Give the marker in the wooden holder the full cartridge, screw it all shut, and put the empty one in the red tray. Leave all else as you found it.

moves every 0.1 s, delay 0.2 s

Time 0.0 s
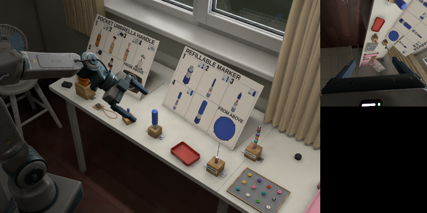C541 R485719501573568492531478592110e382650447

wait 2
R500501500501502500500
R501502500504504501500
R502503500506507502500
R503504500508510502500
R504505501511513503500
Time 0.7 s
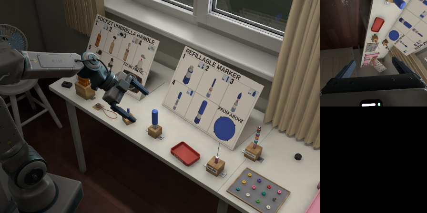C541 R485719501572569491537474589110e383650448

R504507502513515503500
R504508501515518504500
R505509502516521504500e514499508
R505510502518525504500e516499509
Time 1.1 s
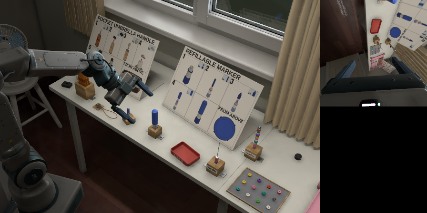C541 R487722501567573489552463577110e385650450

R505512503519527504500e516500512
R505512504519530504500e516500514
R505513505520532504500
R505513506520535504500
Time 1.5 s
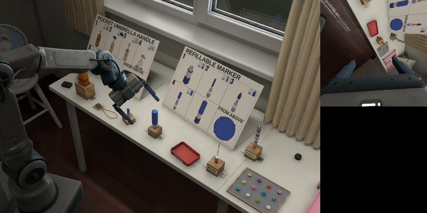C541 R489726502558580486577451541110e391649454

R504513506520538504500
R504514508520540504500
R504514510520541503500
R504514511519543503500
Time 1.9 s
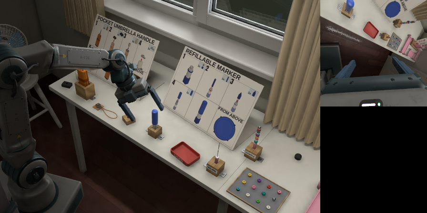C541 R491731505546587483586452483110e398650461

R504514512518545502500e516505524
R504513514516546502500e514506526
R503512516515546502500e513507526
R504512516514546501500e514508525
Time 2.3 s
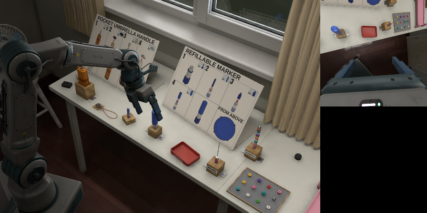C541 R492738510530594482551469420110e407652473

R504511517513547501500e512509525
R503510519512546501500
R503510521511545500500
R503509521510545500500
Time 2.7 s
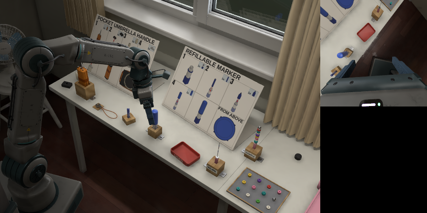C541 R494742516519597484496484401110e411655481

R503508522509544500500e507511525
R503508522508542500500e506512526
R503507523507540500500e505512524
R502506522506538500500e505512521
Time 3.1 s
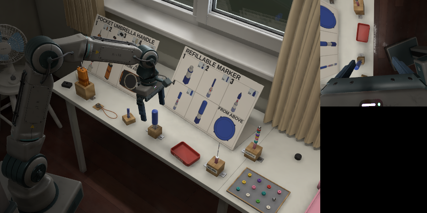C541 R495746525510599488438497422110e416659490

R502505522506535500500e504512520
R501505521505533501500
R502504521505531501500
R501503520504528500500
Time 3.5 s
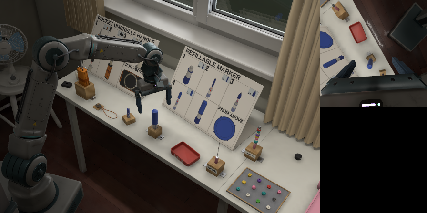C541 R496748534504600493407501464110e418664500

R501503518503525500500
R500503517503523501500e500510515
R501503515503520501500e499509514
R500502513502517500500
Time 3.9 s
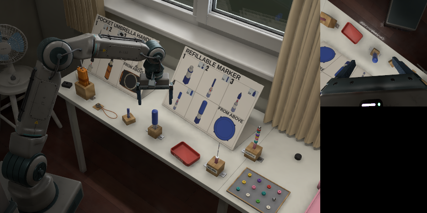C541 R496750542501600496400501503110e419669506

R499501511502513500500
R499501509501510500500
R500501506501508500500
R500500504501505500500
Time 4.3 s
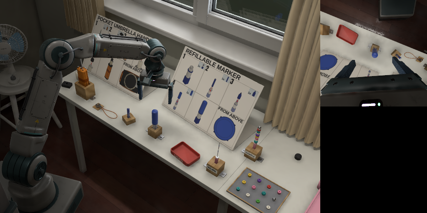C541 R496750548500600499403500526110e419672511

hold
hold
hold
R500508500500500500482
R500517500500500500460
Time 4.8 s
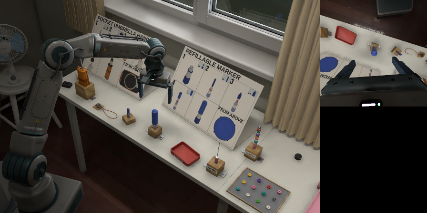C541 R496750549500600500405500532110e419672512

R499526501500500500470
R499530501500500500474
R499534501
R500536500500500500496
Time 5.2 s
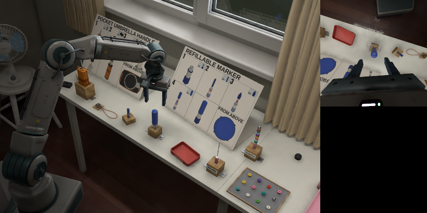C541 R496757549500600500405500532063e419674513

R500532500
R500525500
R500514500
hold
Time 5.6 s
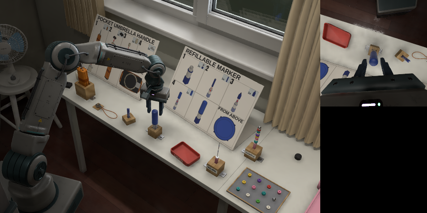C541 R496772549500600500405500532040e422679518

R500500500
hold
hold
hold
R500500500500500500489
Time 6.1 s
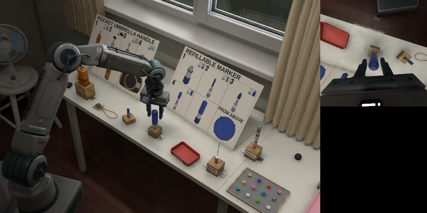C541 R496774549500600500405500532040e422679518

hold
hold
hold
R500500500500487500492
R500500500500463500500
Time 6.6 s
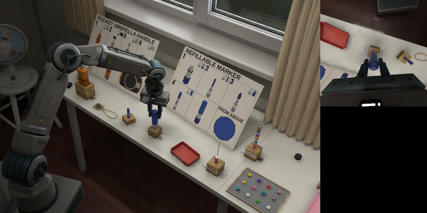C541 R496774549500600500405500532029e422679518

R501500500499444500500
R501499500499438500500
R501499500500437500494
R501500500500437500500
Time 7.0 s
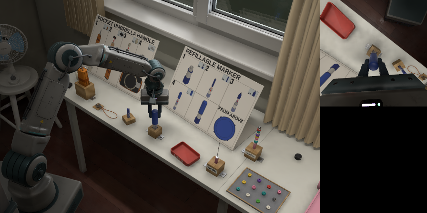C541 R496774549500600500401500488025e424677515

R502500500500437499500
R502500500500437499500
R502500500501437499500
R502500501501437499500
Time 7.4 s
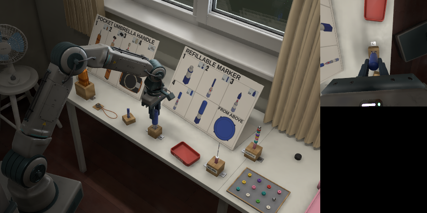C541 R496774549499600499458499409025e430675508

R502500501500437499500
R502500501500437499500
R502500501500437500500
R502500501500437500500
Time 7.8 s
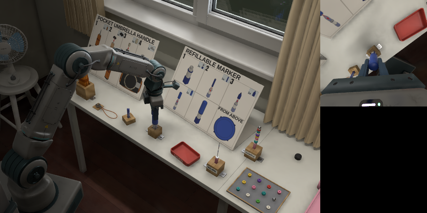C541 R496774549500600499545500410025e435673502

R502500501500437499500
R501500501500437499500
R501500501500437499500
R501500501500437499500
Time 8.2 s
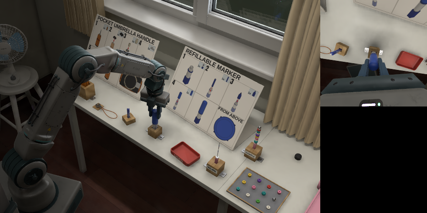C541 R496774549499600500595501468025e438673498

R501500501500437499500
R501501502500437499500
R501501501500437499500
R501501501501437499500
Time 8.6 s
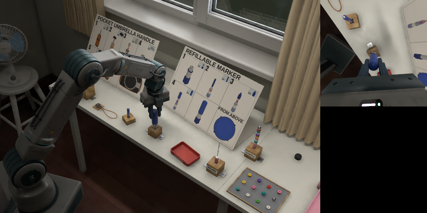C541 R496774549499600499577501564025e444674491

R501501501501451500500
R500501501501475500500
R500501501501506499510
R500501501501536499500
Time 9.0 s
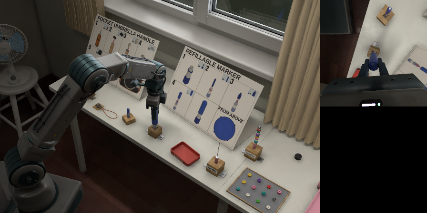C541 R496774549499600499512501599025e448675487

R500500501501556500500
R500499500501563500500
R500499500500564500500
R500500500500563500500
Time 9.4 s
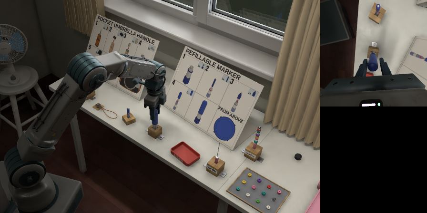C541 R496774549500600500551500586035e445674490

R500500500500563500500
R500499499500563500500
R500499500500563500500
R500499500501563500500
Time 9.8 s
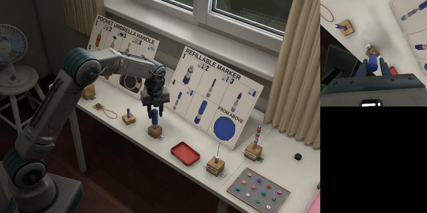C541 R496774549500600500599500513035e440673495

R500500500501563500500
R500500500500562500500
R500500500500562500500
R500500500500563500500
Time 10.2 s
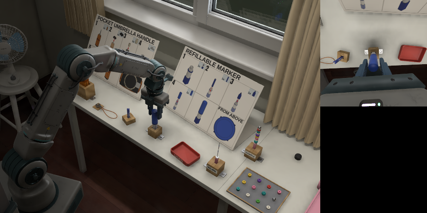C541 R496773549500600500572500430035e435673500

R500499500501563500500
R500500501501563500500
R500500500501563500500
R500500500500563500500
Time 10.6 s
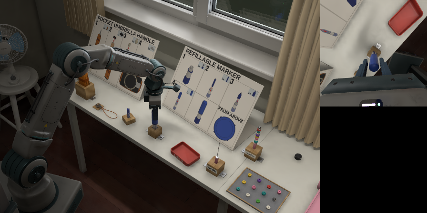C541 R496773549500600500479500402035e430674507

R500500500500563501500
R499500500501563500500
R500500499501563500500
R499499500500562500500
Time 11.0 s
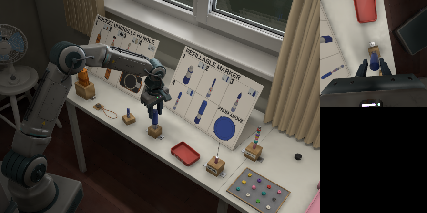C541 R496773549500600500410500455035e425677513

R500500500500549500500
R500500501500525500500
R500500499500507500500
R500500500
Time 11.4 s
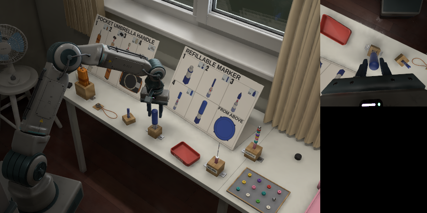C541 R496773550500600500403500525035e422679518

R500500500500500500500
hold
R500500500500487500486
R500500500500462500500
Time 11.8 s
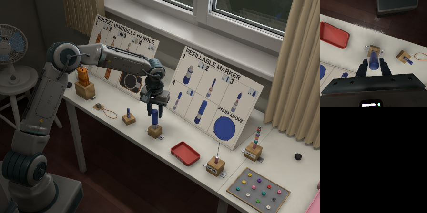C541 R496773549500600500405500532035e422679518

R500500499500444500500
R501499499500438500500
R501499499499437499500
R502499500500437499494
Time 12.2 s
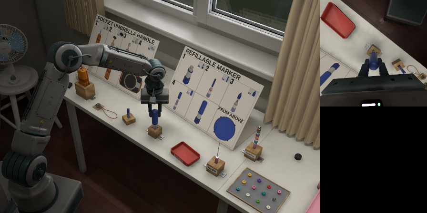C541 R496773549500600500401500487025e424677515

R502499500500437499500
R502499500500437499500
R502499501500437499500
R502499501501437499500
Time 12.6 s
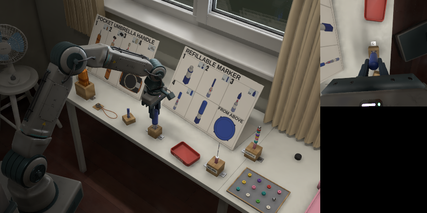C541 R496773549499600500448499415025e429675509

R502499501501437499500
R502499501501437499500
R502499501500437499500
R502499501500437499500
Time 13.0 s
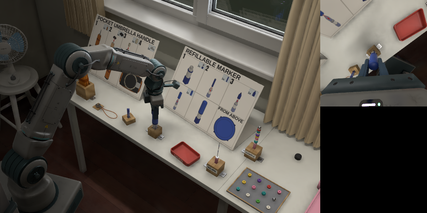C541 R496773549499600499534500406025e433673503

R501499501500437499500
R501499501500437499500
R501499501500437499500
R502499501500437499500
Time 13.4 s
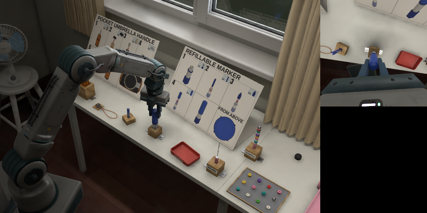C541 R496773549499600500595501468025e438673497

R502499501500437499500
R501499501500437499500
R501499502500437499500
R501499501501437499500
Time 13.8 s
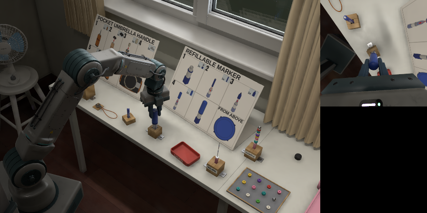C541 R496773549499600499577501564025e444673491

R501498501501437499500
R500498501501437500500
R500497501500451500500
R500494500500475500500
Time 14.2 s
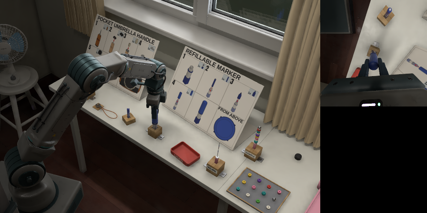C541 R496772549500600500498500600025e448674486

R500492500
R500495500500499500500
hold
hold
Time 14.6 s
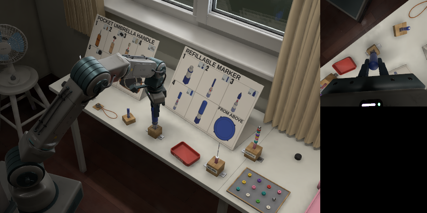C541 R496770549500600500465500594025e449674484

hold
R500488500500509500500
R500474500500520500500
R500460502501534500500
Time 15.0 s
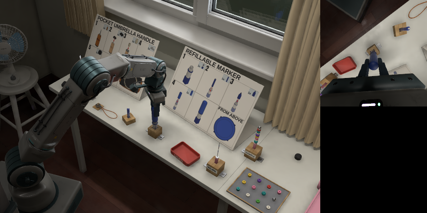C541 R496770549500600500466500594025e448674484

R501458506501545500500
R504469517500550500500
R506485530500551500500
R509499539500552500500
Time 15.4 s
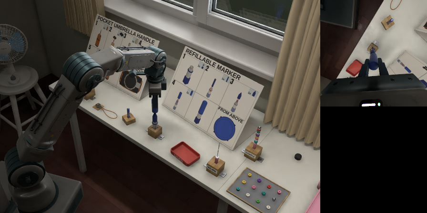C541 R496756550500600501508499600025e443670485

R509504540500552500500
R508510537500552500500
R507517531501552500500
R505529522501552500500
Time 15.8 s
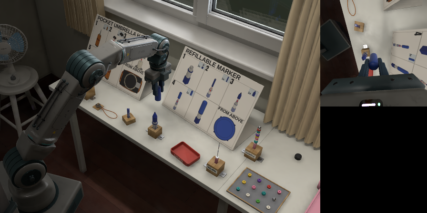C541 R500753564500600500573500568025e444677498

R503538513501552500500
R501547506500552500500
R500551502500552500500
R500553500500550500500
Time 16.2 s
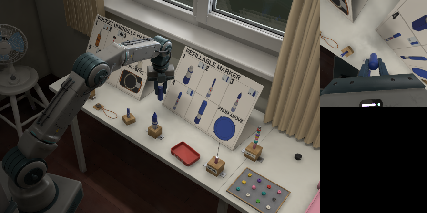C541 R502764574499600500600501501025e445686509

R500549499501546499500
R500537499501531499500
R500524500500516500500
R501511500
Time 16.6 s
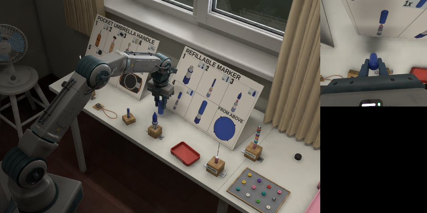C541 R502787574500600500572500431025e445694517

R500504500500501500500
hold
hold
R500500500500500500519
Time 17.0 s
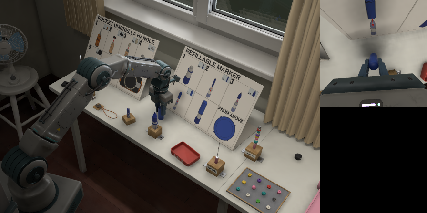C541 R502791574500600500566500425025e445696517

hold
R500499500
R500497500500502500500
R500485500500515500500
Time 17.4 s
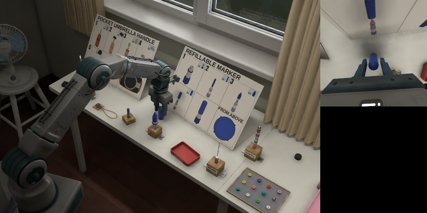C541 R502791574500600500566500425044e445695517

R500471500500529500500
R500457500500542500500
R499451499500550500500
R499451497500554500500
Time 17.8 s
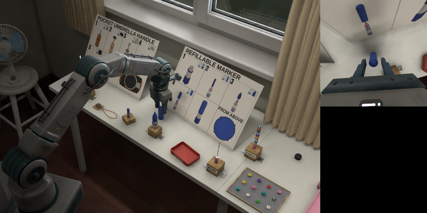C541 R502783574500600500543500410044e441692517

R498455493501555501500
R497466484501555501500
R494477474500555500500
R492488465500555500500
